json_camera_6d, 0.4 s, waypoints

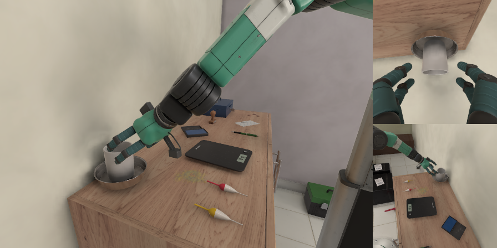R -145 59 485, -64 49 59, -54 26 -80, 90, tips 18 -53 147, 18 53 147, -18 53 147, -18 -53 147. Camera 337, 1 -95 -31
{"arm": {"position": [-0.145, 0.059, 0.485], "rotation": [0.546, 0.833, -0.090, -0.535, 0.264, -0.802], "gripper": 0.090, "thumb": [0.018, -0.053, 0.147], "index": [0.018, 0.053, 0.147], "middle": [-0.018, 0.053, 0.147], "ring": [-0.018, -0.053, 0.147]}}

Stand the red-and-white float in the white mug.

{"arm": {"position": [-0.103, 0.056, 0.481], "rotation": [0.663, 0.741, -0.107, -0.527, 0.360, -0.769], "gripper": 0.067, "thumb": [0.018, -0.042, 0.147], "index": [0.018, 0.041, 0.147], "middle": [-0.018, 0.040, 0.147], "ring": [-0.018, -0.042, 0.147]}}
